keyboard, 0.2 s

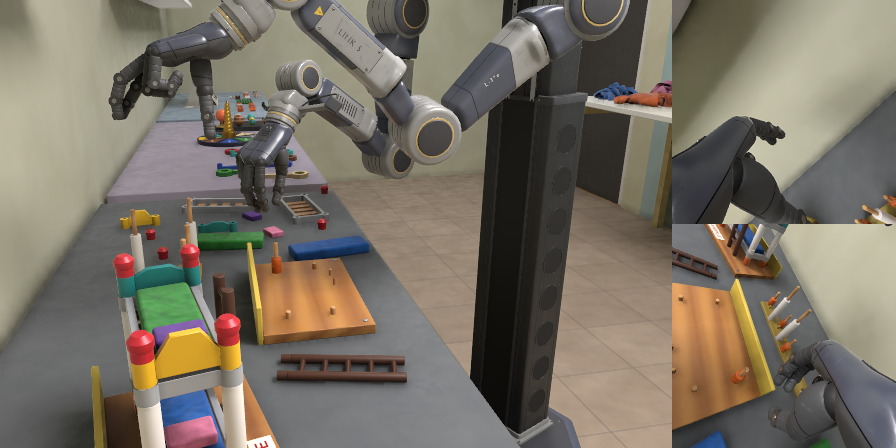R -125 294 1018, 0 100 0, -58 0 -81, 23, tips 14 28 124, 24 66 125, 6 66 125, -10 40 66, -21 39 59. L -228 113 783, -23 95 -19, 96 25 9, 96, tips 15 12 123, 24 -105 124, 6 -106 125, -10 -40 67, -21 -39 60. Base. Camera 426, 0 32 95, 100 1 0

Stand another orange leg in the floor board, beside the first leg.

R> x1 L> a17 f50 s2 i3 e1 l4
